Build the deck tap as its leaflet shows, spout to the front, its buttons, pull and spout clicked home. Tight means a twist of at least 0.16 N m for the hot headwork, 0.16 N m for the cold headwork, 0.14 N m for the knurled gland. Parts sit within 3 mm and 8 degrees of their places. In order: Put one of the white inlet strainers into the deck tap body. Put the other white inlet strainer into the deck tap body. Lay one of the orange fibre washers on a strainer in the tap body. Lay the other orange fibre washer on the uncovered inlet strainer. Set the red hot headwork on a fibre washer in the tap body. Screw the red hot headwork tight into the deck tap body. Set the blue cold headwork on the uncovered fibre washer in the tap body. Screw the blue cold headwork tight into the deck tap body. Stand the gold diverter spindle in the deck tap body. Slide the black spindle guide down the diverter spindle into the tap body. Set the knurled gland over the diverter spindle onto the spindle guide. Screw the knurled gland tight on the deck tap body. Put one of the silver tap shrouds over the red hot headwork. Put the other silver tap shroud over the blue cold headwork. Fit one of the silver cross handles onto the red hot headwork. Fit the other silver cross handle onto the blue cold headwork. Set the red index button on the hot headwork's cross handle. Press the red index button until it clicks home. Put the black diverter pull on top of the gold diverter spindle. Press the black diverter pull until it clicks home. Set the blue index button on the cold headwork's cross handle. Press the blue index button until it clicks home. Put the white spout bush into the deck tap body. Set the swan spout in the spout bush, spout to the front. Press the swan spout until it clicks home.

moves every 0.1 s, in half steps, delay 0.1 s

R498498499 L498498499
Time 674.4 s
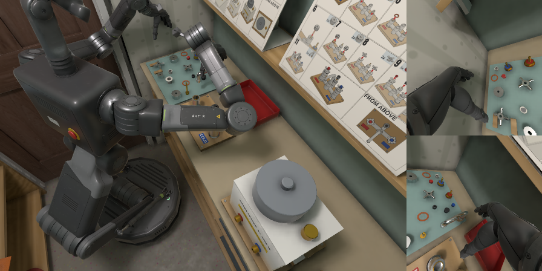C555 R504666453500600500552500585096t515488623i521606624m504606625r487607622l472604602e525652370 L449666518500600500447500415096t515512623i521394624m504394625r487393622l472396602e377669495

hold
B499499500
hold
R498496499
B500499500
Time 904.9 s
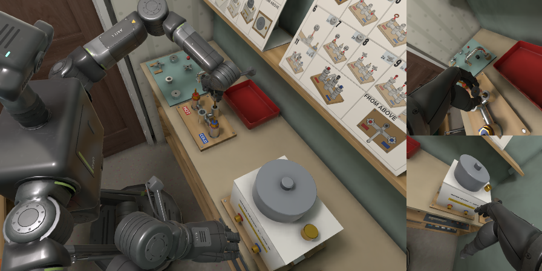C555 R500653280499600500599500517096t515488623i521606624m504606625r487607622l472604602e444627207 L511676419500600500532500405022t515471624i525434625m506434625r490457556l478458551e460605440

Lt502483495i497510497
hold
L497498503
L493498504
hold
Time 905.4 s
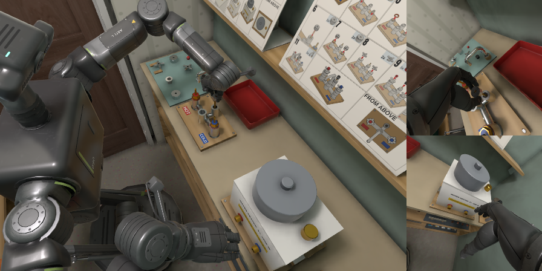C555 R500653280499600500599501517096t515488623i521606624m504606625r487607622l472604602e444627207 L510676419500600500532500405022t515471624i523434625m506435625r490457556l478458551e460605440

hold
hold
L496502501
L496508501
L496510501
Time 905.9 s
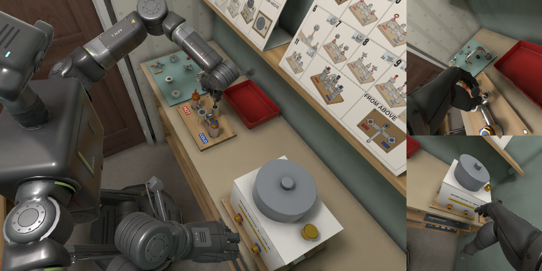C555 R500653280499600500599500517096t515488623i521606624m504606625r487607622l472604602e444627207 L510676419500600500532500405022t515471624i523434625m506435625r490457556l478458551e460605441

L497508503
L497506503
L499504502
L498502501t500483495i499510497
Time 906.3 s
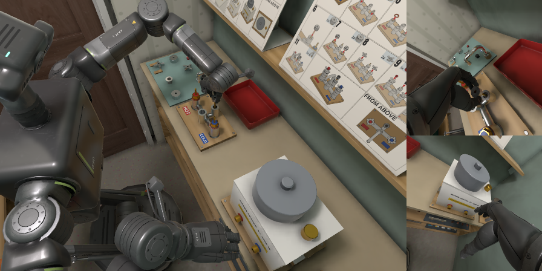C555 R500653280499600500599500517096t515488623i521606624m504606625r487607622l472604602e444627207 L509678419500600500532500405022t515471624i523434625m506435625r490457556l478458551e460606441

hold
L498498501
hold
hold
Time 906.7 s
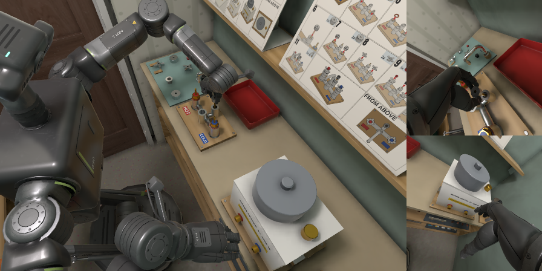C555 R500653280499600500599500517096t515488623i521606624m504606625r487607622l472604602e444627207 L510679419500600500532500405022t514471624i523434625m506435625r490457556l478458551e460606441

L498518501
L501536502
L501542502
L501534502
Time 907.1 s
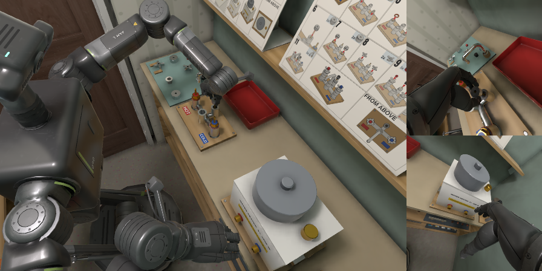C555 R500653280499600500599500517096t515488623i521606624m504606625r487607622l472604602e444627207 L510682419500600500532500405022t514471624i523434625m506435625r490457556l478458551e461608441

L499522502
hold
L497500503
L494500502
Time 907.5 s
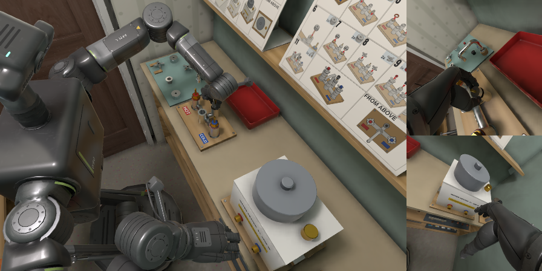C555 R500653280499600500599501517096t515488623i521606624m504606625r487607622l472604602e444627207 L510687419500600500531500405022t514471624i523434625m506435625r490457556l478458551e462611440

L496500499
hold
L499498498
L500498500
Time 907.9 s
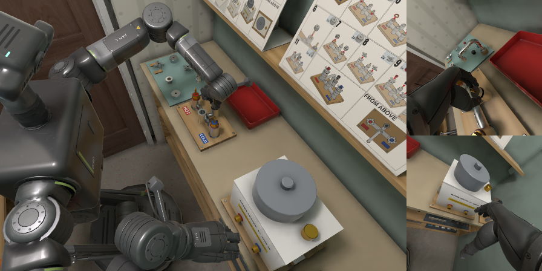C555 R500653280499600500599500517096t515488623i521606624m504606625r487607622l472604602e444627207 L510688419500600500532500405022t514471624i523434625m506435625r490457556l478458551e462611440

hold
L499498502
hold
L496500501
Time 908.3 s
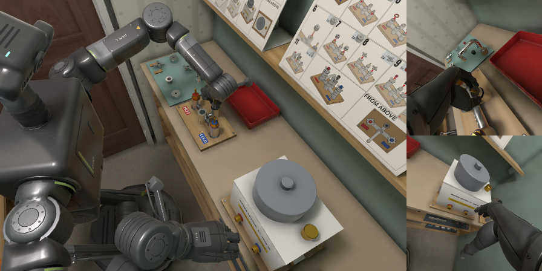C555 R500653280499600500599500517096t515488623i521606624m504606625r487607622l472604602e444627207 L510688419500600500532500405022t514471624i523434625m506434625r490457556l478458551e462612440

hold
L498500499
hold
hold
L498498501
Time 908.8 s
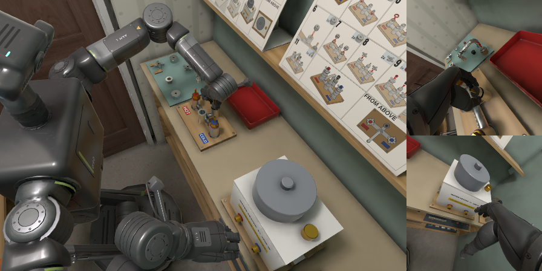C555 R500653280499600500599501517096t515488623i521606624m504606625r487607622l472604602e444627207 L510688419500600500532500405022t514471624i523434625m506434626r490457556l478458551e462612440

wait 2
L498500501500544500500t503477492i498513496m500512494e486484515
L498500501500588500500t503476492i498514496m500513494
L496498501499610498500
L496498501498612499500t503475492e439480560
